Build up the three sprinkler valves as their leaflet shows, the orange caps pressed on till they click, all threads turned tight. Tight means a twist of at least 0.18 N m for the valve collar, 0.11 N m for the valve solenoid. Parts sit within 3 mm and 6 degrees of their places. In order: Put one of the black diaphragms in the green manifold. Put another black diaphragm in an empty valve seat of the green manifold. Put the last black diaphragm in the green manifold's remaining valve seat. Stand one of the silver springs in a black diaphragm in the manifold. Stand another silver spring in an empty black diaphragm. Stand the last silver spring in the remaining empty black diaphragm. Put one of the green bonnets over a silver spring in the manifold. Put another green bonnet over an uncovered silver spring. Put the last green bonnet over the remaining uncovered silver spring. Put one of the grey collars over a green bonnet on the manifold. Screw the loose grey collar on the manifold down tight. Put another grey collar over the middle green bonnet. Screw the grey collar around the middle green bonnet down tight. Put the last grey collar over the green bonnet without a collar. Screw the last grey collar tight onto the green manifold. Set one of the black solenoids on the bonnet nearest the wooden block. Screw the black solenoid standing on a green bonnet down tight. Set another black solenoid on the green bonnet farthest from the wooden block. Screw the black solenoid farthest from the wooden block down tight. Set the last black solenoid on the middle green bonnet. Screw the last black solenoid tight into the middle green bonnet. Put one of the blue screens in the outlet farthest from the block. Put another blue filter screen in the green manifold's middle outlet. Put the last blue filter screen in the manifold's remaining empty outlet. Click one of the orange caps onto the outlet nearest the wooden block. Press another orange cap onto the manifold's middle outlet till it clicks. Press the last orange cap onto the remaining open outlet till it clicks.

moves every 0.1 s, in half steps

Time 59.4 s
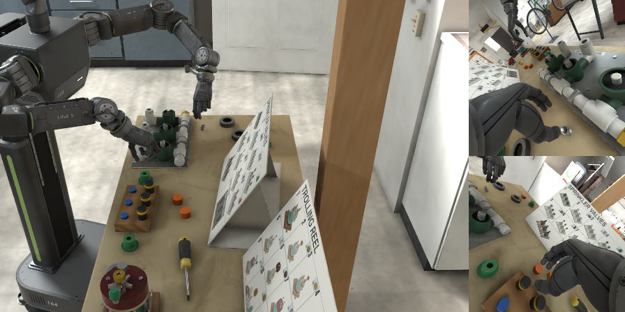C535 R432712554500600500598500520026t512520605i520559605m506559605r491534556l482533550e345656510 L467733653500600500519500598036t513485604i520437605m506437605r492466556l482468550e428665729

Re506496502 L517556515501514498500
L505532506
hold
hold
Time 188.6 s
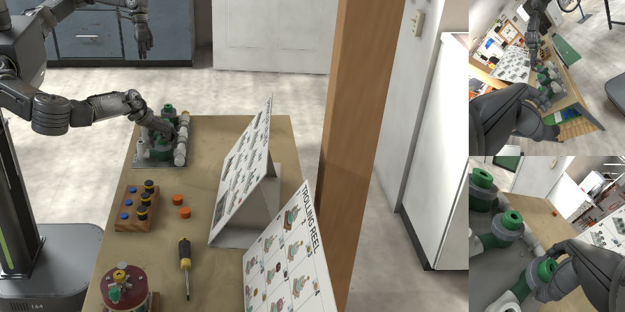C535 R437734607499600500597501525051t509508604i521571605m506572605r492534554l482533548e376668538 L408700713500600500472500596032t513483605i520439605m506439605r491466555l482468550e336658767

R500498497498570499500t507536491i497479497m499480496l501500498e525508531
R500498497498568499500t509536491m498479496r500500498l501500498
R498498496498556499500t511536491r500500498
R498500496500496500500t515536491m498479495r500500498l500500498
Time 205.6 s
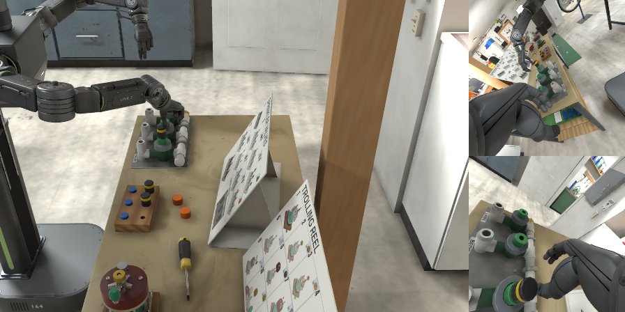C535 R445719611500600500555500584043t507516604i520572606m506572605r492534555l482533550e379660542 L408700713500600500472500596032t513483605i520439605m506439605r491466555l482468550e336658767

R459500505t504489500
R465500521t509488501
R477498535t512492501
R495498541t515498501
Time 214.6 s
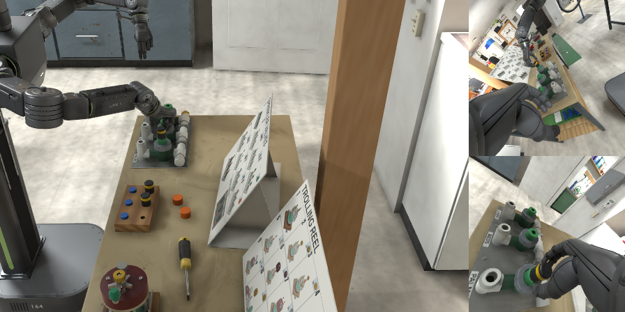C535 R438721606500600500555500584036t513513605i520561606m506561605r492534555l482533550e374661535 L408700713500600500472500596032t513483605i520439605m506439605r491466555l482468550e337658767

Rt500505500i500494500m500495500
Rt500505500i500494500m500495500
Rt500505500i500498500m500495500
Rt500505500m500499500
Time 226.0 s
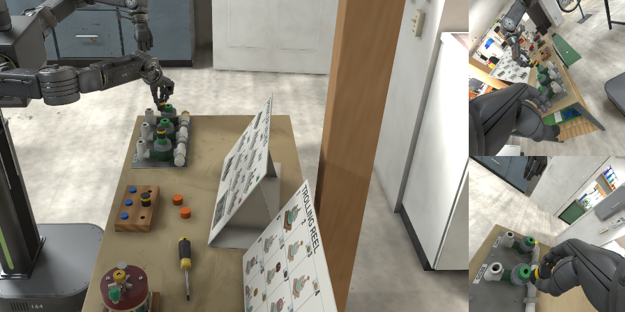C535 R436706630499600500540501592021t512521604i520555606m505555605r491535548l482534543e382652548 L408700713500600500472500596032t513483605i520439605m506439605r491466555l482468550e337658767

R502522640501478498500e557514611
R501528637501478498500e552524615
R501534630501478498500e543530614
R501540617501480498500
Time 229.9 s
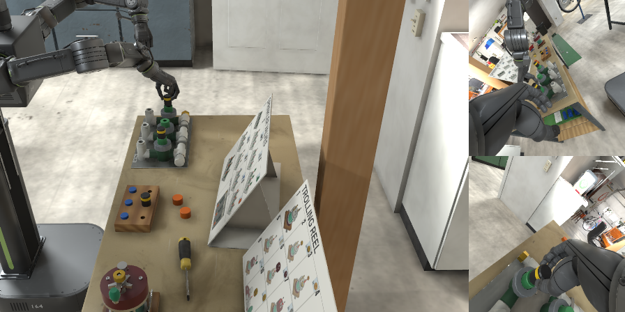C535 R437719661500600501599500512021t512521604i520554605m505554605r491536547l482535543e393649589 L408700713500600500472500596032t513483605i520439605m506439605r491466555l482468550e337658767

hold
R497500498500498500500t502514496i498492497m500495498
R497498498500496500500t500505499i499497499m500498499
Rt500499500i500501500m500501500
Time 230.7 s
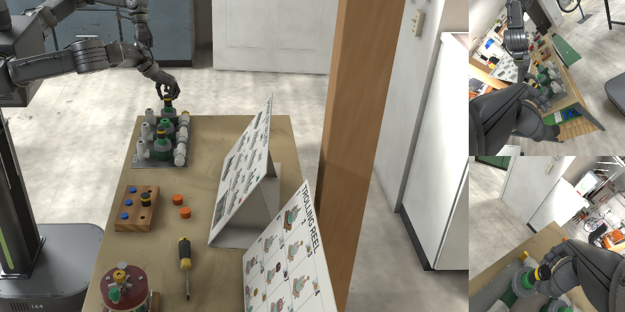C535 R438719661500600500599500515026t512518604i520557605m505557605r491536547l482535543e393649589 L408700713500600500472500596032t513483605i520439605m506439605r491466555l482468550e337658767

R497500498500414500500t500490500i500512500m500511500r500498503e501510448
R498500496500384500500t500488500i500514500m500514500r500499505l500498504
R498498496501370498500t500492500r500499504
R500496497504370498500
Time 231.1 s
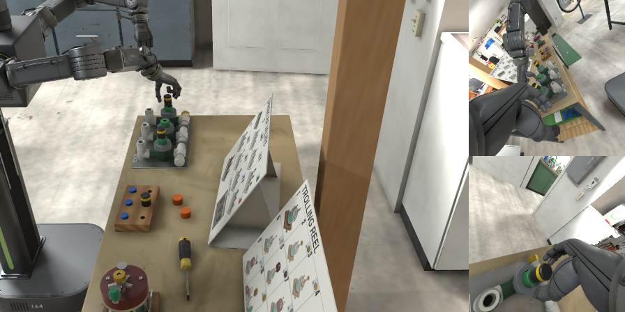C535 R437720661498600498578502563051t512507605i520571605m505571605r492534551l481533546e393652580 L408700713500600500472500596032t513483605i520439605m506439605r491466555l482468550e337658767

R501494498504372498500r500500502l501500504
R508494509507392498500r500500502
R518494526506430499500
R515494533506464499500r500500502
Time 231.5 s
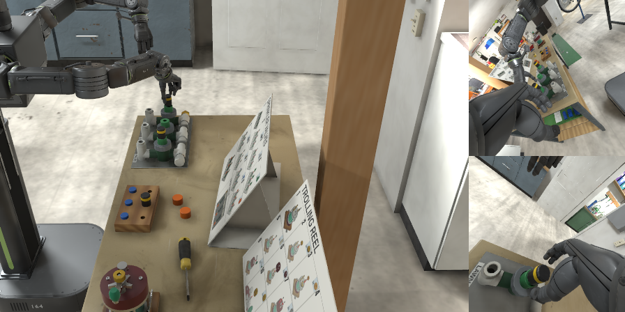C535 R439719663500600499528501596054t512506605i520572605m505572605r492534554l482533550e394664578 L408700713500600500472500596032t513483605i520439605m506439605r491466555l482468550e336658767

R495496531e504508532
R477498525
R469498525r500500501
R475498531t504506500
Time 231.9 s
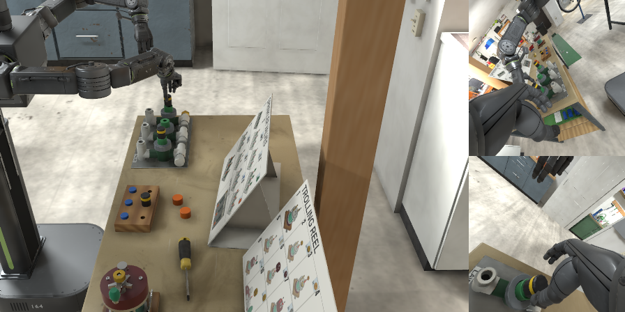C535 R438719667500600500522500597060t509500604i520572605m505572605r492534555l482533550e395664582 L408700713500600500472500596032t513483605i520439605m506439605r491466555l482468550e336658767

R489498539t505509501
R506498539t503511501
R525500531t499512500
R533500512t496511500
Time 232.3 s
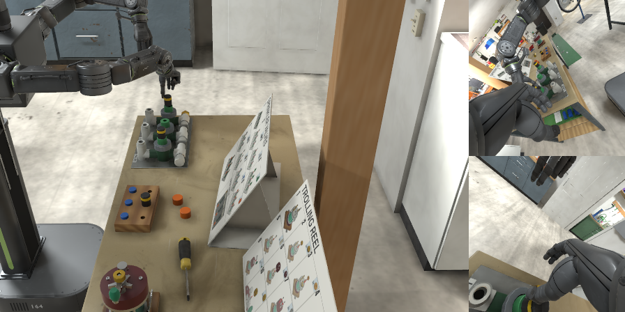C535 R437719673500600500522500597054t519506605i520572605m505572605r492534555l482533550e395665588 L408700713501600500472500596032t513483605i520439605m506439605r491466555l482468550e336658767

R536500492t494507499
R527500473t495502500
R514498463t496499500
R497500460t497495500
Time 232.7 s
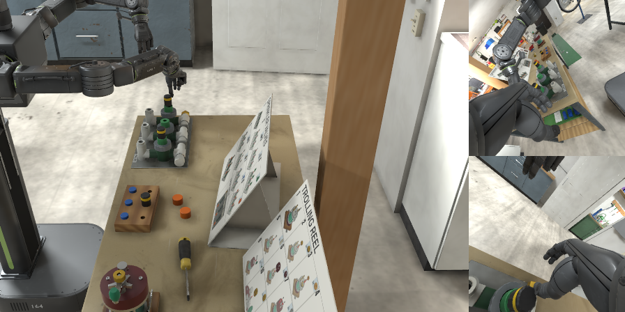C535 R442719671500600500523500597044t512516604i520572605m505572605r492534555l482533550e395667589 L408700713500600500472500596032t513483605i520439605m506439605r491466555l482468550e337658767

R482500464t499492500
R469500475t501489501e498488466
R458500489t504487501e499486477
R458498506t509488501e501488496
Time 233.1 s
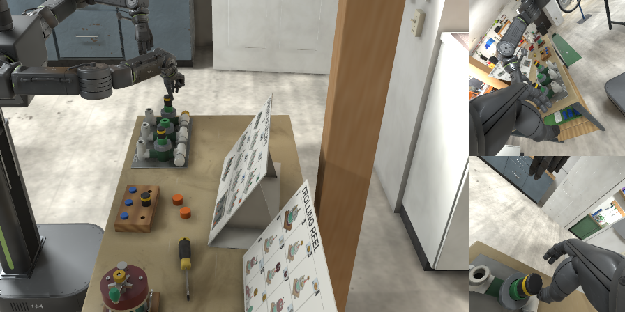C535 R440719667501600500522500597052t503508604i520572605m505572605r492534555l482533550e395665583 L409700713500600500472500596032t513483605i520439605m506439605r491466555l482468550e336658767

R464500526t512493501e499490512
R478498536t514500501e502496531
R498500540t511505501
R518500533t506508500
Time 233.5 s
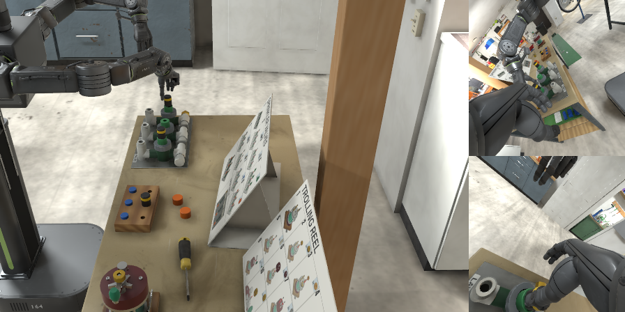C535 R436719671500600500522500597062t518497604i520572605m505572605r492534555l482533550e395664585 L408700713501600500472500596032t513483605i520439605m506439605r491466555l482468550e336659767

R530500517t500509500
R534500498t498508500
R531500478
R521500468t494502501
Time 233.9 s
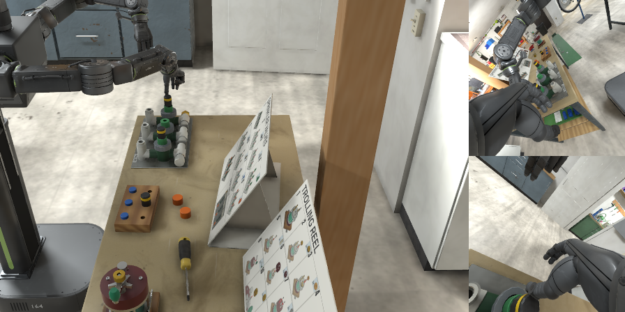C535 R441719673500600500523500597049t523511604i520572605m505572605r492534555l482533550e395666590 L408700713501600500472500596032t513483605i520439605m506439605r491466555l482468550e337659767

R508502459t492497501
R491502458t490492501
R474504464t488486500
R462504477t490480500
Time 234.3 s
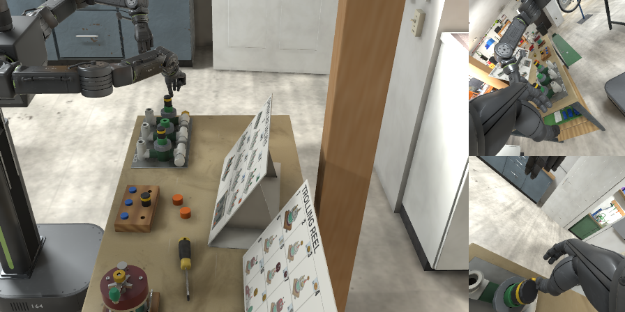C535 R442719669500600500523500597036t511524603i520572605m505572605r492534555l482533550e395666585 L408700714500600500472500596032t513483605i520439605m506439605r491466555l482468550e337658767

R458504494t496475500
R460504510t503473500
R470502528t509479500
R488500536t514490501
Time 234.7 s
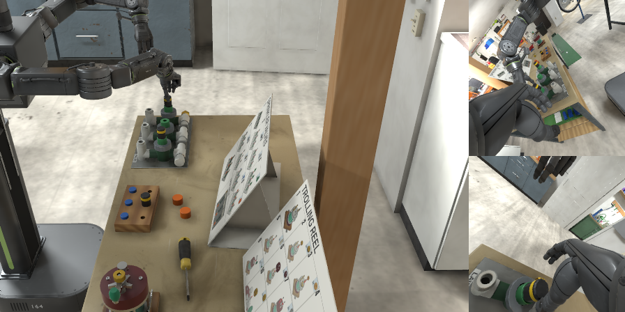C535 R437720669500600500522500597065t501495601i520572605m505572605r492534555l482533550e395665583 L408700712501600500472500596032t513483605i520439605m506439605r491466555l482468550e336659767

R508500536t515499502
R523500527t514507502e500506544
R533500512t507513502
R535502493t500516501
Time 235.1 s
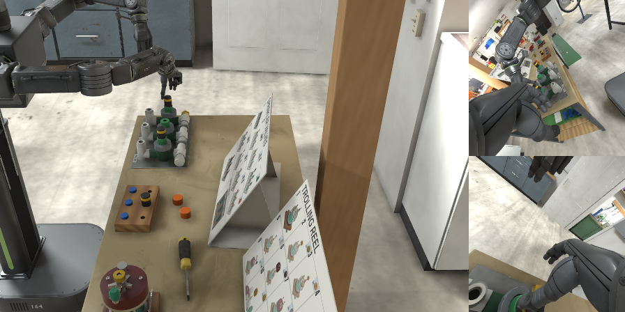C535 R439719673500600500523500597067t526493603i520572605m505572605r492534555l482533550e395666589 L408700713501600500472500596032t513483605i520439605m506439605r491466555l482468550e337658767

R532502474t494515501
R521502458t490511501
R502504450t485506501
R482504454t484497502
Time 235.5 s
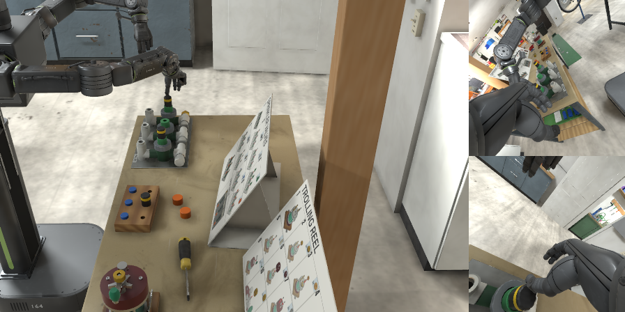C535 R442719670500600500523500597040t528520601i520572605m505572605r492534555l482533550e395666587 L408700714500600500472500596032t513483605i520439605m506439605r491466555l482468550e337658767

R465504467t484487502
R456504485t485478503
R458506504t482471502
R467506521t486466502
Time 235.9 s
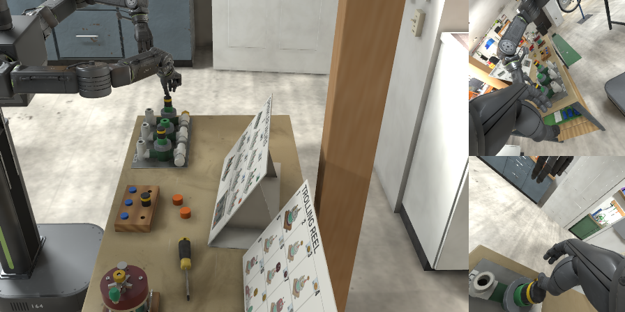C535 R437719669501600500523500597031t512529600i520572605m505572605r492534555l482533550e395664582 L408700714500600500472500596032t513483605i520439605m506439605r491466555l482468550e337658767

R485508531t490463500
R506508532t496464499
R528508523t500467497
R541508508t503473497
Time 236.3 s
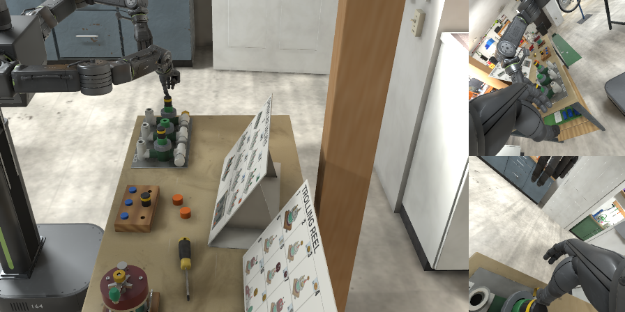C535 R437719675500600500522500597052t506507604i520572605m505572605r492534555l482533550e395666588 L408700713501600500472500596032t513483605i520439605m506439605r491466555l482468550e337658767

R546506484t504481497e502516528
R539506464t501487497
R523506448t499491497
R500504443t501492497
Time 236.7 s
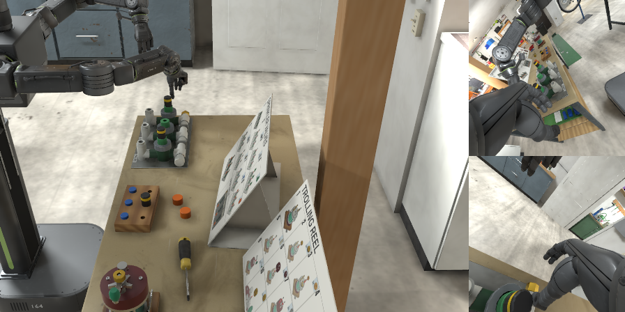C535 R444720672500600499523501597060t509499603i520572605m505572605r492534555l482533550e395667590 L408700713500600500472500596032t513483605i520439605m506439605r491466555l482468550e337658767

R474498451t503495498
R458496469t502507502
R448498489t501510503
R458502489t501510503
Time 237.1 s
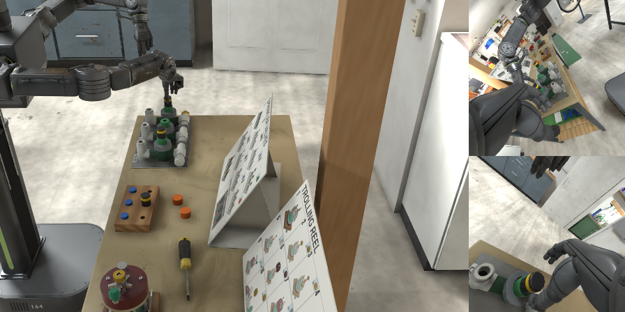C535 R439720666501600500523500597059t512501603i520572605m505572605r492534555l482533550e395666581 L408700713501600500472500596032t513483605i520439605m506439605r491466555l482468550e336659767

R481504471e497496470
R496506462e497500473
R502504467
hold
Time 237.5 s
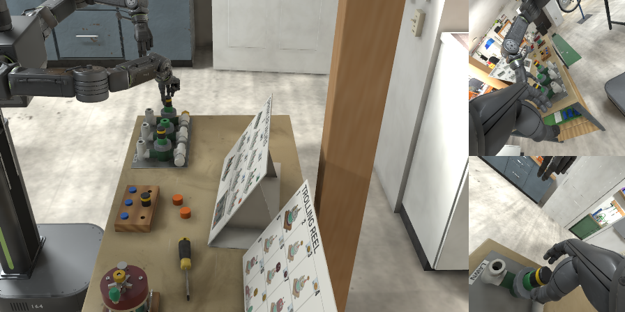C535 R437721662500600500523500597054t512506605i520572605m505572605r492534555l482533550e394665577 L408700713500600500472500596032t513483605i520439605m506439605r491466555l482468550e337658767

hold
hold
hold
hold
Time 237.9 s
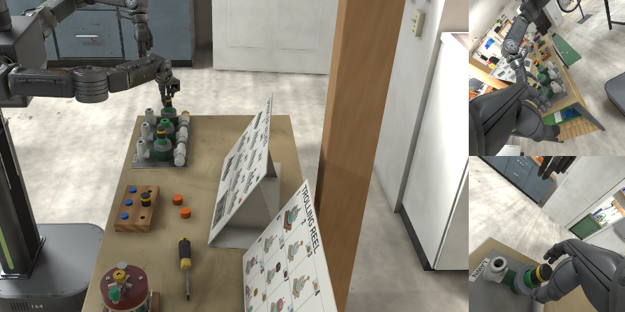C535 R437721661500600500523500597053t512506605i520572605m505572605r492534555l482533550e394665576 L408700713500600500472500596032t513483605i520439605m506439605r491466555l482468550e336658767

R500496497t500504500i500495500m500495500
hold
R498498499t500504500i500495500m500495500
Rt500504500i500495500m500495500
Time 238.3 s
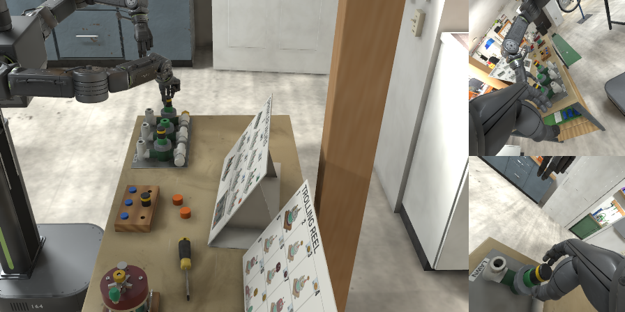C535 R437721661500600500523500597044t513510605i520567605m505567605r492534555l482533550e394665576 L408700713500600500472500596032t513483605i520439605m506439605r491466555l482468550e336658767

Rt500504500i500495500m500495500
R497500498t500504500i500495500m500495500
Rt500504500i500495500m500495500
Rt500504500i500495500m500495500
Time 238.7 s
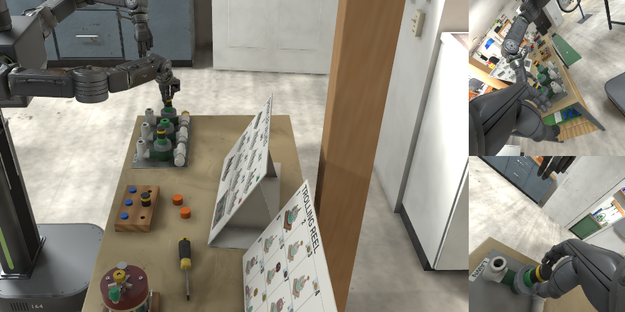C535 R437721661500600500523500597033t513515605i520561605m505561605r492534555l482533550e394665576 L408700713500600500472500596032t513483605i520439605m506439605r491466555l482468550e336658767

Rt500504500i500495500m500495500
Rt500505500i500495500m500495500
Rt500505500i500495500m500495500
Rt500505500i500499500m501500500
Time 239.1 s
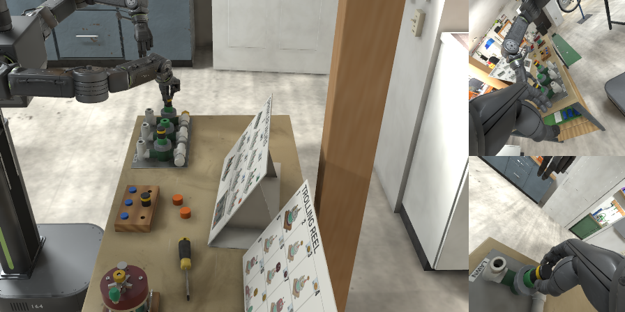C535 R437721662500600500523500597024t513520605i520556606m505556606r492534555l482533550e394665576 L408700713500600500472500596032t513483605i520439605m506439605r491466555l482468550e336658767

Rt500503500m500501500
Rt501511497i499493498m500494498r500500499l500500499
Rt502521493i498487496m499487495r500500497l500500498
Rt503528489i498483494m499483493
Rl501500498
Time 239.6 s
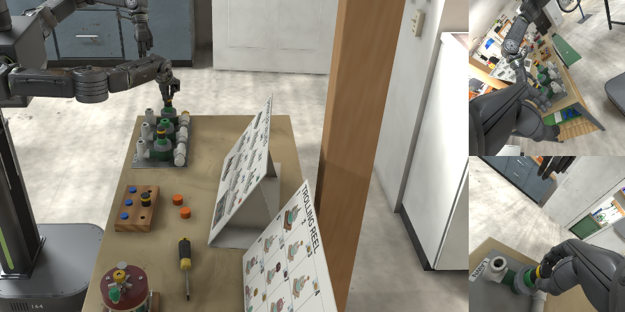C535 R437721661500600500523500597020t513522604i520555605m504555605r492534553l482533548e394665576 L408700713500600500472500596032t513483605i520439605m506439605r491466555l482468550e336658767

R498498496500502500500t502528489i498484495r500500498l501500498
R499498494500516500500r500500498
R500498490500532500500r500500498l500500498
R501498486500542500500
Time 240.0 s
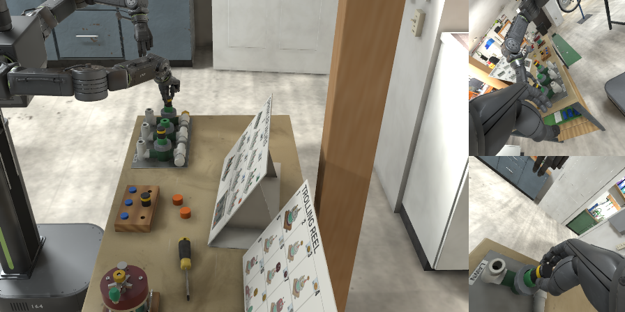C535 R437721661500600500532500595019t512523604i521555606m504556605r492534551l482533546e394664576 L408700713501600500472500596032t513483605i520439605m506439605r491466555l482468550e336658767

R500498483500550500500r500500498l500500498
R499498484500558500500e495442504
R498498486500566500500t504526490i496483494m500483493r500501498l500501498e494436515
R495498486500572500500e495442524
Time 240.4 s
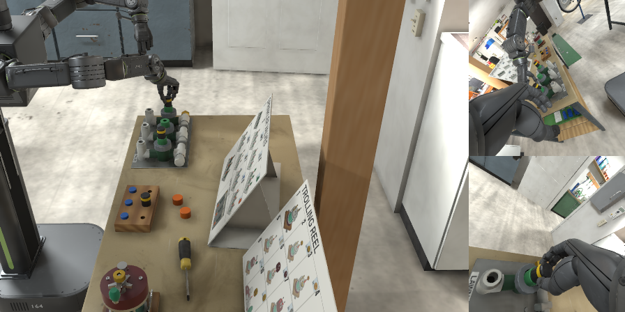C535 R437721661500600500559500581019t511525604i522556606m505557606r492534549l482534544e393656576 L408700714500600500472500596032t513483605i520439605m506439605r491466555l482468550e337658767

R495500486500576500500e496456529
R494498488500578500500t506524490i495481493m499481491r500501499l500501499e501486526
R494498488498578499500e503500530
R494498488498580499500
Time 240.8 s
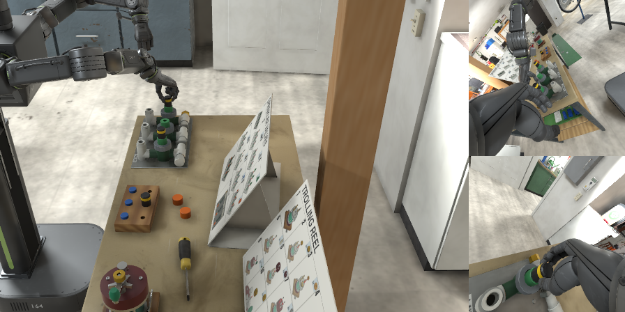C535 R436721661499600501586500550019t508526603i521556606m504559606r492535548l482535543e393651579 L408700714500600500472500596032t513483605i520439605m506439605r491466555l482468550e337658767

R494498488498576499500t510523491m499479491r499501499
R494498488498556499500
R495498486498534499500t509523490i496484494m500482492
R496498495500486500500
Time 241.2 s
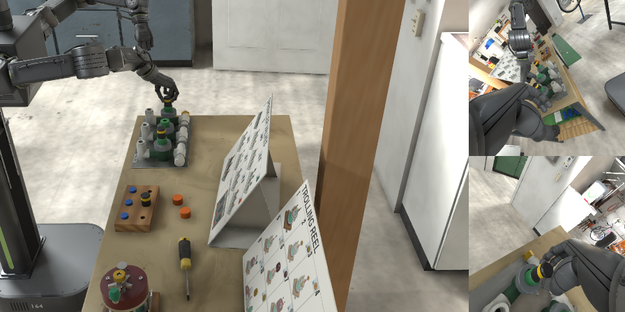C535 R436721661500600501597500526018t506527603i522556606m503558606r491536547l482535543e393652584 L408700713500600500472500596032t513483605i520439605m506439605r491466555l482468550e337658767

hold
hold
hold
hold
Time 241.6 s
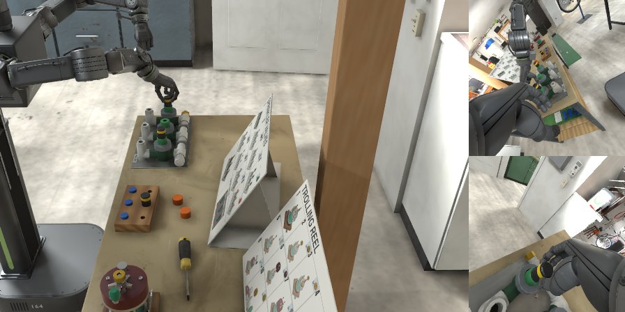C535 R436721661500600501593499536018t508526603i522556606m503558606r491536547l482535543e393652582 L408700713500600500472500596032t513483605i520439605m506439605r491466555l482468550e337658767

R501496496t503514496i497490498m501491497
R504496498t500502500i500499500m500499500
Rt500499500i500501500m500501500
Ri500502500m500502500
